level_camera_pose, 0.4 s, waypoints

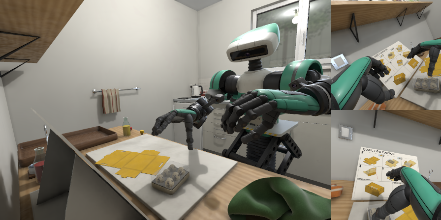R 21 163 447, -27 67 -69, -79 -56 -24, 96, tips 15 -12 123, 21 106 124, 4 106 125, -13 107 122, -28 104 102. L 150 109 325, -62 77 16, 79 62 7, 41, tips 15 -19 124, 21 -75 125, 4 -75 125, -12 -76 122, -28 -78 109. Base. Camera 1162, -1 16 99, 100 5 0
R505541362473567431421444476096t500500500i500500500m500500500r500500500l500500500 L537527331438577516579562507041t500500500i500500500m500500500r500500500l500500500 B500500500

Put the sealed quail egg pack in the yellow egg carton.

R503552360464568436407476527096 L536532331436576513576565494042
